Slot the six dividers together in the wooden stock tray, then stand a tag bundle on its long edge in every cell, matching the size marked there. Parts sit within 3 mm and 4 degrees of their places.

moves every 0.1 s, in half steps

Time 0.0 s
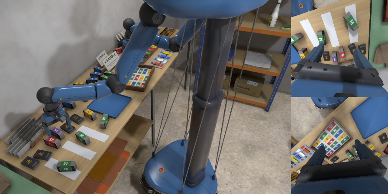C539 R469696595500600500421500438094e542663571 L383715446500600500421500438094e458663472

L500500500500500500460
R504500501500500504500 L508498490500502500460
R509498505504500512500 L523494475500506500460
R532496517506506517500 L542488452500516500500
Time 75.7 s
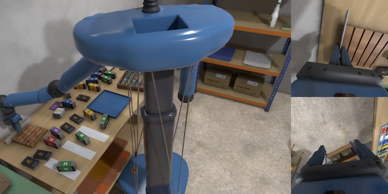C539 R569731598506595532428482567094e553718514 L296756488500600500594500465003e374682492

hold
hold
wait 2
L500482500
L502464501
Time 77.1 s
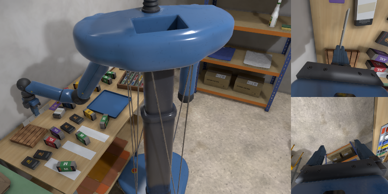C539 R569731598506595532428482567094e553718514 L322744512496600500586504448002e401706503

L603490594503534510500
L605492594503536510500
L608496593503536508500
L608498591503538508500
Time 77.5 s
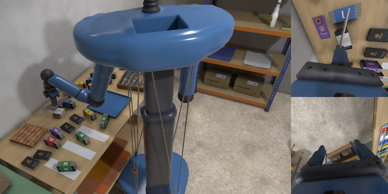C539 R569731598506595532428482567094e553718514 L345742532488599503569511428002e422714506

L608500591502540505500
L611500590501542503500
L613502589502544501500
L613502589502544501500
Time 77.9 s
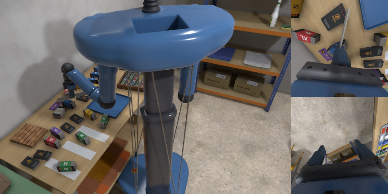C539 R569731598506595532428482567094e553718514 L367741549486599508546513412002e437717504

L614502587503544499500
L617502586503544499500
L617502584501544498500
L617500584501544498500
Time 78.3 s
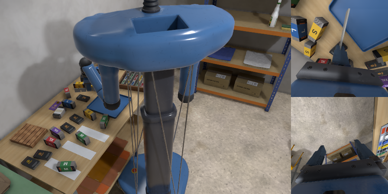C539 R569731598506595532428482567094e553718514 L395742570490599513511514402002e443718503

L620502583501544498500
L621502581501544498500
L622502579499544497500
L622502577497542497500
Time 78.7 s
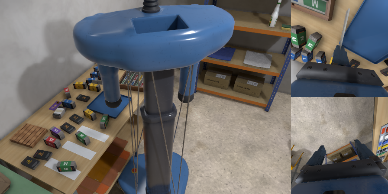C539 R569731598506595532428482567094e553718514 L422742587495599514479513403002e444717508

L623500576497540497500
L624502574497538497500
L624502572494536498500
L627502571494534500500
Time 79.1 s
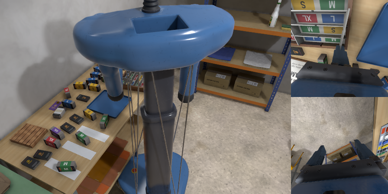C539 R569731598506595532428482567094e553718514 L449742602500599511452510413002e447715522

L628502569492530499500
L627504566489528500500
L625502566489526500500
L622502562489522500500
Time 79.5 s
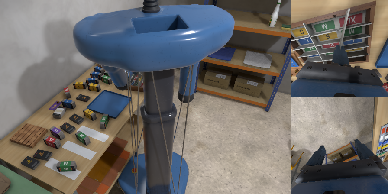C539 R569731598506595532428482567094e553718514 L476743616500600503435503424002e458707540

L608502555493516502500
L590504544498510499500
L558522527
L527540513
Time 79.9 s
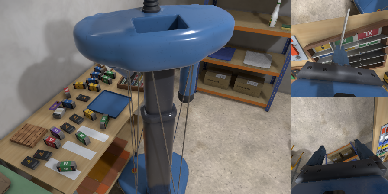C539 R569731598506595532428482567094e553718514 L495746625500600499429499430002e467697551

L509548505
L502558501
L499564502
L499552504
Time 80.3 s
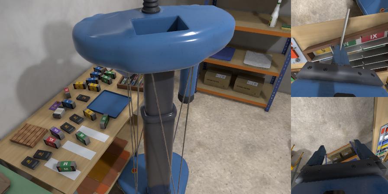C539 R569730597506594532428482567094e553718513 L497749625499600502429501430003e468696552

L497552503
hold
hold
R500500511 L497548503
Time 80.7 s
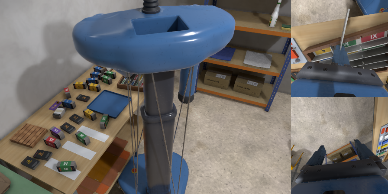C539 R569730597506594532428482567094e553718513 L497749626499600502429500430002e468696552

R500486511e499484502 L497536503e495488496
R500470511e500464500 L497516503e497468497
R501458509e501456503 L499494504e496456499
R500450504e502456507 L499468504e497456503
